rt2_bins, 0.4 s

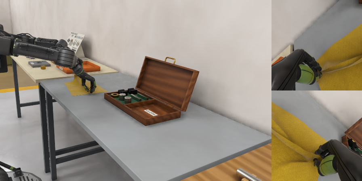R 571 -50 14, 0 -1 -100, 100 -3 0, 0, tips 17 49 118, 22 60 124, 4 58 123, -12 58 122, -28 60 110. L 588 177 87, -1 0 -100, -100 3 1, 0, tips 15 -38 125, 21 -53 126, 4 -53 125, -12 -47 122, -28 -49 109. Base. Camera -63 -1556 522, 53 79 -29, 84 -55 4

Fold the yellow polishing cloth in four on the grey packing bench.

0 128 128 156 128 128 128 255 128 129 127 128 126 127 128 126 128 128 126 128 127 127 128 128 128 128 128 128 128 255 128 128 128 128 128 128 128 128 128 128 128 128 128 128 128 128 128 128
